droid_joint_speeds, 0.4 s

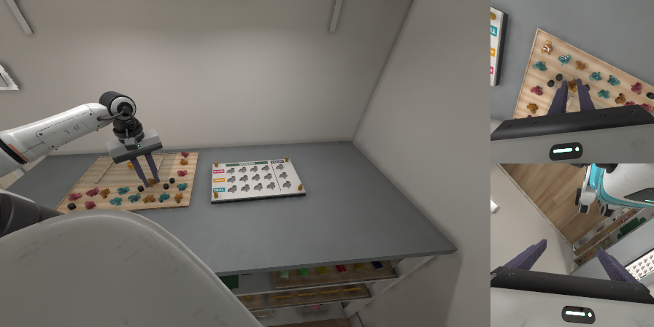R joints -8 136 51 107 -34 102 -130, 292 -231 383, 0 0 -100, 0 100 0, 128. L joints 111 114 -106 106 -98 95 -106, 243 593 51, 0 1 -100, -99 15 0, 23. Torso joints 325. Base. Head 43 39. Camera 133 59 486, 57 53 -63, 68 -73 0

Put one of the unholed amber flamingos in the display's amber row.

[0.00, 0.00, 0.00, 0.00, 0.00, 0.00, 0.00, 0.00, -0.03, -0.34, 0.05, 0.05, 0.15, 0.03, -0.09, 1.00, 0.000, 0.000, 0.000, 0.000, 0.00, 0.00]
